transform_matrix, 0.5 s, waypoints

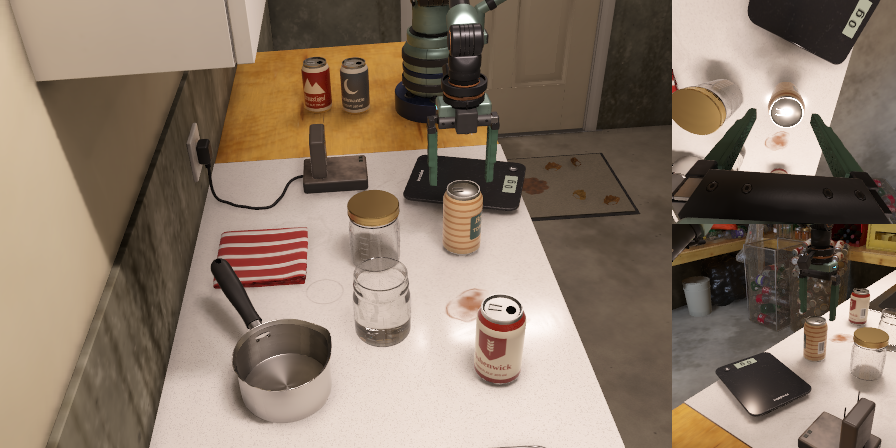R 550 -22 1057, 1 0 -100, 0 100 0, 80. Camera 1585 -204 1707, -82 -2 -58, 2 100 -7
matrix: -1.000 0.000 0.010 0.550 0.000 1.000 0.000 -0.022 -0.010 0.000 -1.000 1.057; gripper: 0.080

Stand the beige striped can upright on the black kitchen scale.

matrix: -1.000 0.000 0.010 0.551 0.000 1.000 0.002 -0.019 -0.010 0.002 -1.000 0.990
